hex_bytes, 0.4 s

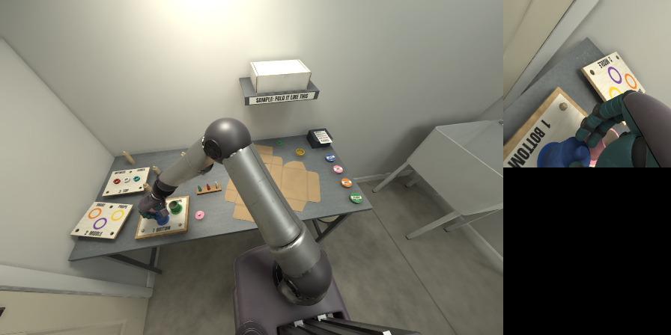R -407 689 302, -6 100 6, -96 -4 -28, 23, tips 16 28 124, 24 66 126, 6 66 125, -10 40 61, -22 39 55. Base. Camera 784, 0 78 63, 100 0 0

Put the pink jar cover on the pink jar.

80C69A6A8810824760C478008008008008008008008008008017FE81F80A806820800800800
